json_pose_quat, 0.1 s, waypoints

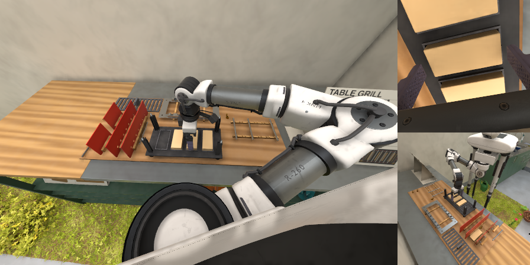R 568 -84 76, 0 0 -100, -95 32 0, 107. Base. Head -16 53. Camera 241 -21 536, 58 -17 -80, -28 -96 0
{"arm": {"position": [0.568, -0.084, 0.076], "rotation": [0.000, -0.582, 0.813, -0.003], "gripper": 0.107}, "base": [0.000, 0.000, 0.000], "head": [-0.280, 0.921]}

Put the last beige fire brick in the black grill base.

{"arm": {"position": [0.602, -0.037, 0.118], "rotation": [0.001, -0.582, 0.813, -0.001], "gripper": 0.110}, "head": [-0.262, 0.911]}
